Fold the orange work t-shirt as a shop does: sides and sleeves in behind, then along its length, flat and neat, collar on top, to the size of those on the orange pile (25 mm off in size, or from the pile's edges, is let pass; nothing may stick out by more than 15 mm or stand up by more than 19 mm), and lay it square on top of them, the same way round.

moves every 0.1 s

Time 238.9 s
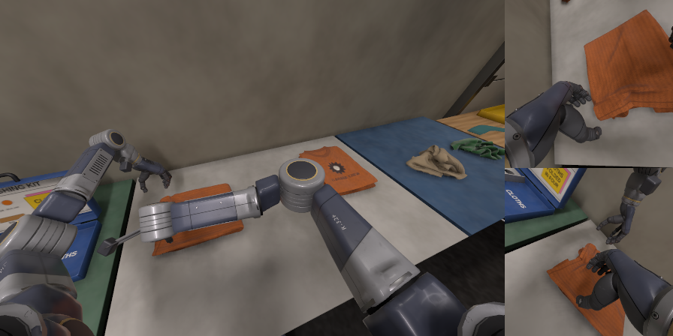C542 R431626316496600502444497583059t515510625i521584625m504585625r488584621l472586609e525567310 L400630365480596481423473443059t515490624i521416625m504415625r488415621l473416611e392583286 E500542

R519499507498518497500t500508500i500495500m500497500 L515498504501501499500m500502500l500498499
R519499507498518499500t500499500i500499500l500499500 L515497504500501498500t500499500m499500500l499497498
R519499507497518500500r500499500e502499501 L516497504t500494499i500503500m500502500r500501500l499498498e505496507
R519500508497519501500t500498500i500501500m500499500r500498500l500499500e502499501 L516498504t500499499i500501500m500503500r500502500l499495498
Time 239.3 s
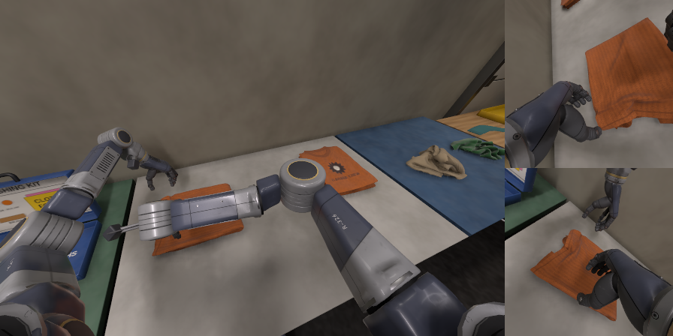C542 R439626319499600498469501595053t515513625i521581625m504582625r488583621l472585609e526567311 L407630367482597482421475444057t515488624i521417625m504416625r488416621l473416611e393583288 E500542

R518500508497519501500e503501501 L515498504501501499500t500493500i500505500m500504500l500499498
R517500507497518501500i500499500l500499500e504503501 L516498504t500501500i500501500m500502500l500501499
R517499508497518502500t500505500i500497500m500499500l500499500e503503501 L516498505500501499500
R517500508497517502500t500500499i500499500m501500500r500499500l500499500e504504501 L516498505t500502500m500501500r500501500l500502500
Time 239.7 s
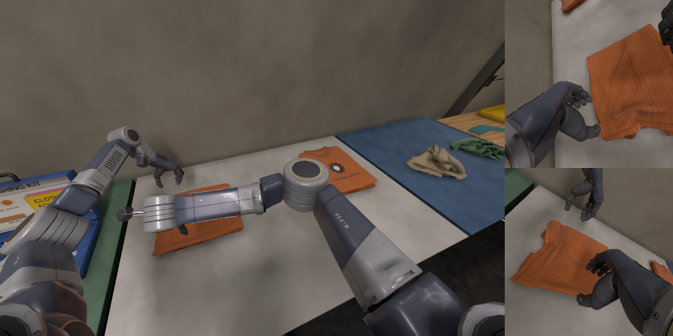C542 R446626323495600495496505600052t515514625i521580625m504581625r488581621l472583609e528567311 L413629369483597482420476444051t515486624i521420625m504419625r488418621l473416609e396582291 E500542

R517500508497517501500t500507499i500497500m500498500l500499500e504503501 L517498504500501499500
R516500508497517501500t500499500i500499500m500500501r500498500l500499500e504502501 L516499504t500499500i500501500r500502500
R515500507497516501500m500498500r500499500 L515499504m500501500
R514500507498515501500t500498501r500499500l500499500 L515498505500501499500r500502500l500501500
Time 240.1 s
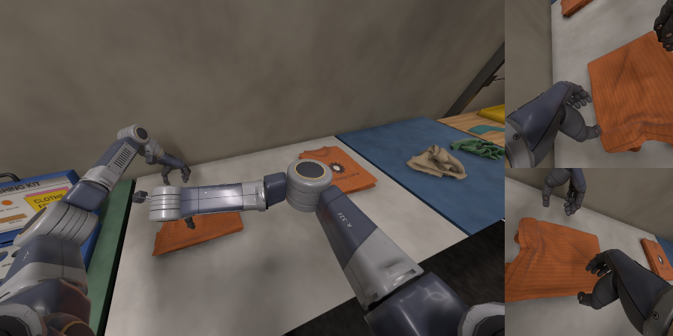C542 R452626327492599492519510598048t515516624i521579625m504581626r488580621l472582609e530569312 L419629371484597482420477445051t515486624i521420625m504420625r488419621l473417609e398582293 E500542

R514501507498514501500 L515498504t500495500i500503500m500502500
R514501507498514502500t500501500r500499500l500499500 L516498504t499500500i500500501m500501500l500502500
R513501507498514502500i500499500m500499500 L515499504501500500500t500494500i500503500m500502500l500501500
R512501506498513501500m499500500r500499500l500499500 L514499504501501499500t500499500i500501500m500501500r500501500l500501500
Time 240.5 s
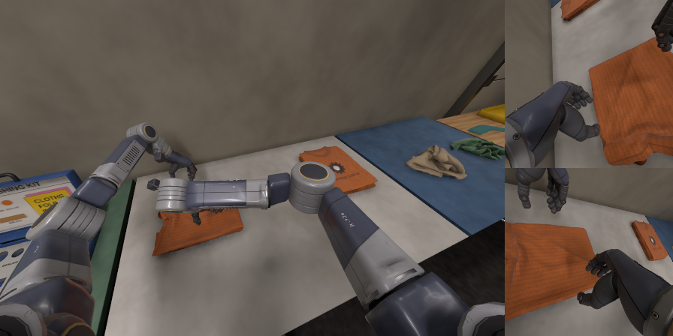C542 R458627331487599491541514590048t515516625i521578625m504579625r488579621l472581609e532571312 L426629374484597483419477446047t515484624i521422626m504421625r488421621l473419609e401582296 E500542

R512501506498512501500m500499500r500499500 L513499503t500501500i500501500
R511501506498511501500t500501500r500499500l500499500e503500501 L513499503t500502500r500501500l500501500
R510501506498511501500m500499500e503498501 L512499503
R509500505498510501500r500499500l500499500e502502500 L512499503500500499500m500501500r500501500
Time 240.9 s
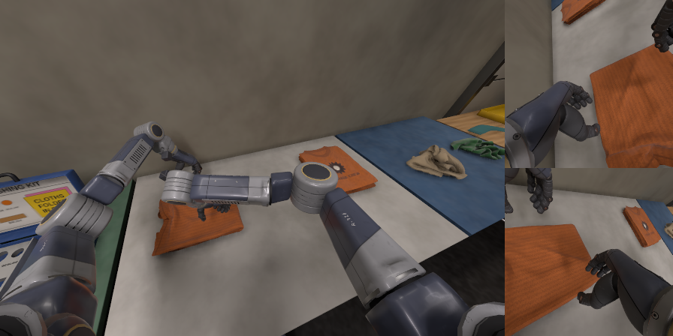C542 R462627334484598490556518581047t515516625i521578625m504578625r488578622l472580609e533571312 L431628376485597483418478447046t515484624i521422626m504422625r488422621l473420609e404582298 E500542

R509501504498509501500i500499500m500499500e502503500 L511499503
R509501503499508500500 L510499502i500501500l500501500
R508501503499507500500m500499500 L509499502500501500500
R506501503499507501500 L508499501
